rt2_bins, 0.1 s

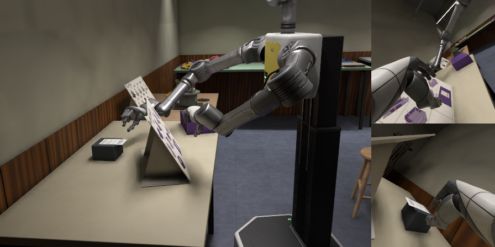R 812 -119 896, 48 57 -67, 42 51 75, 17, tips 15 26 134, 17 72 135, 7 47 80, -11 43 71. L 498 153 958, 14 -57 -81, -19 78 -59, 60, tips 12 -13 134, 25 -88 135, 6 -89 135, -12 -89 131. Base. Camera 627 1581 1385, -6 -96 -28, -100 7 -3

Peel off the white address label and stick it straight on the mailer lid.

0 128 136 124 135 122 123 209 128 128 128 128 128 128 128 128 128 128 128 128 128 128 128 128 128 128 109 128 128 128 128 128 128 128 128 128 128 128 128 128 128 128
